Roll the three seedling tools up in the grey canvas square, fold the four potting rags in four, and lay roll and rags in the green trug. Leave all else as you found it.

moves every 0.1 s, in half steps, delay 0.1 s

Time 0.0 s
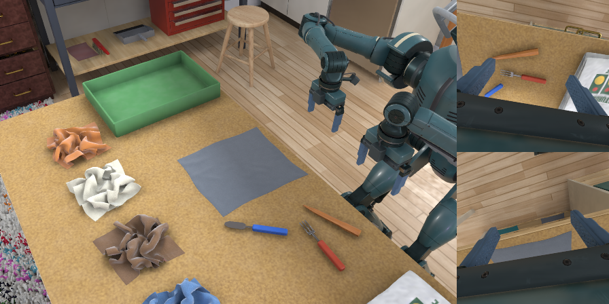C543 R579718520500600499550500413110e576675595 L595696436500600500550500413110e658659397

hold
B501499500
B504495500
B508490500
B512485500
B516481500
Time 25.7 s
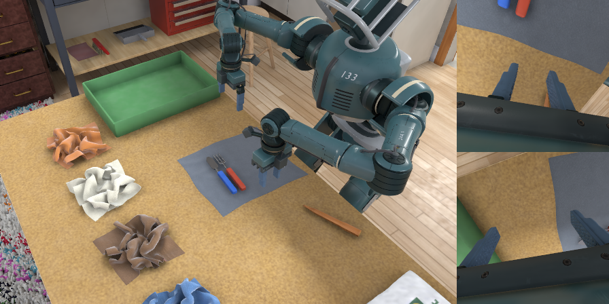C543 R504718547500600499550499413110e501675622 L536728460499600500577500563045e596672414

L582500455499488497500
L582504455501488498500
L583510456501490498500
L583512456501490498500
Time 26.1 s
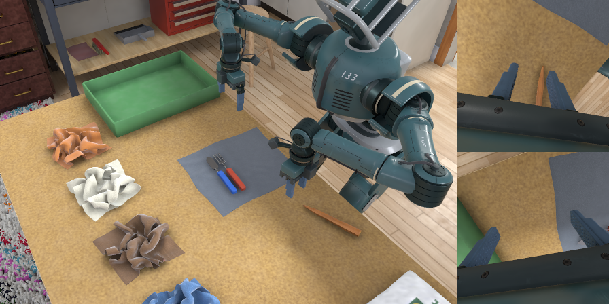C543 R504718547500600499550499413110e501675622 L554729450500600500572500570045e617674408

L583516456500490500500
L582518458500490500500
L582522458501488498500
L577524459501490498500
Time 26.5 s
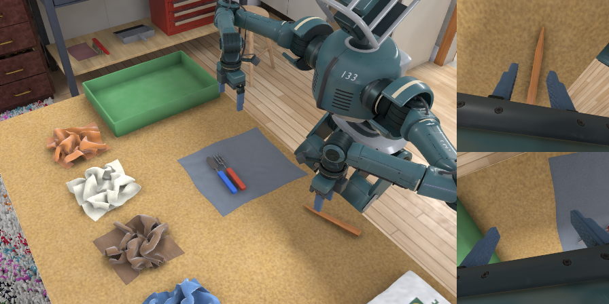C543 R504718547500600499550499413110e501675622 L572733441500600501566500575045e641679409

L549516475498494499500
hold
L500500500
hold
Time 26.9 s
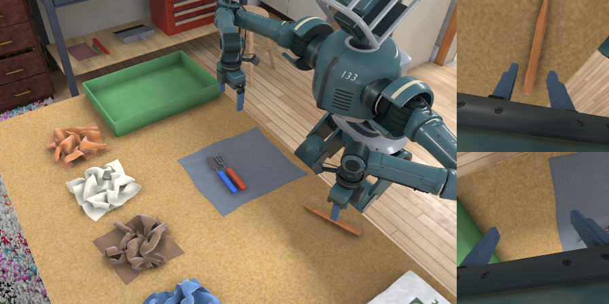C543 R504719547500600499550499413110e501675622 L578735437500600500564500577045e649680411

L500504500
L500522500500498500500
L501542498
L504550498500496500500
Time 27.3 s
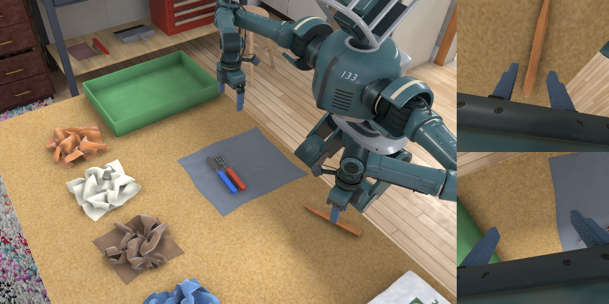C543 R504718547500600499550500413110e501675622 L578740437500600500563500578045e649681411

L504548498
L501530498
L500510500
hold
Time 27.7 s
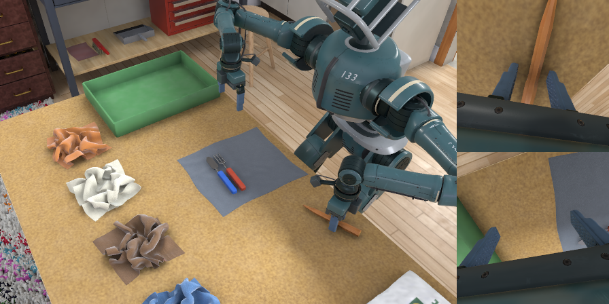C543 R504718547500600499550500413110e501675622 L579746437500600500562500578045e649683411

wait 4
L498498499
hold
hold
hold
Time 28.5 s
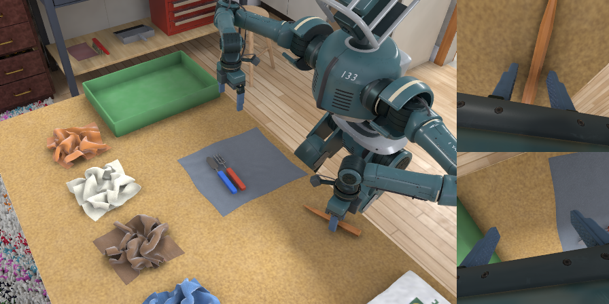C543 R504718547500600499550500413110e501675622 L579746437500600500562500578045e649683411

L500500500500500500495
hold
L500500500500500500495
hold
L500500500500500500495
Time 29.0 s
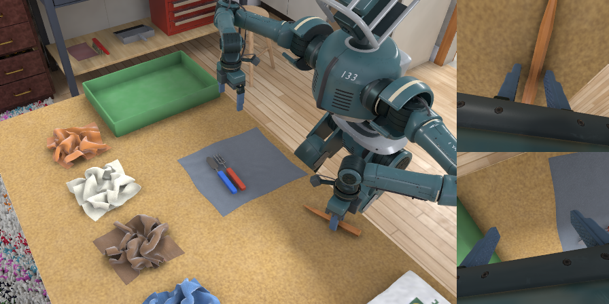C543 R504718547500600499550500413110e501675622 L579746437500600500562500578036e649683411

hold
L500500500500500500495
hold
L500500500500500500495
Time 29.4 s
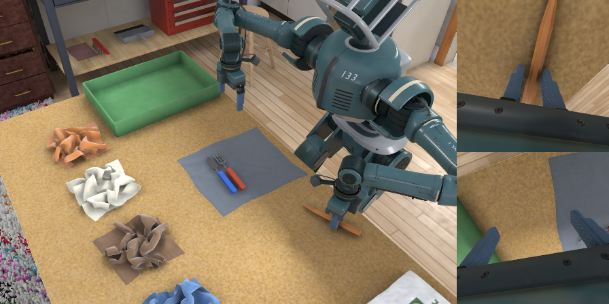C543 R504718547500600499550500413110e501675622 L579746437500600500562500578026e649683411

hold
L500500500500500500495
hold
L500500500500500500495
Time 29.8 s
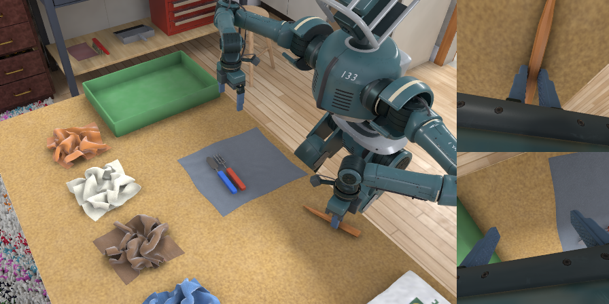C543 R504718547500600499550500413110e501675622 L579746437500600500562500578017e649683411

hold
L500500500500500500495
L500500500500500500504
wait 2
L499478502
L495458504
L489456507
